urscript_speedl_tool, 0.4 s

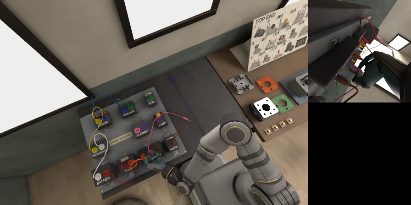R -75 812 65, -29 29 91, -96 -4 -29, 2, tips 15 28 90, 16 47 92, 5 38 54. Base. Camera 901, -6 93 36, 100 6 0

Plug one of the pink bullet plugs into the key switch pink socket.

speedl(in_tool([0.012, -0.002, 0.004, 0.00, 0.00, 0.00]), a=5)
rq_move(253)
set_thumb([0.000, 0.000, 0.000])
set_index([-0.002, 0.001, 0.001])
set_middle([0.000, 0.000, 0.000])
set_base([0.000, 0.000, 0.000])
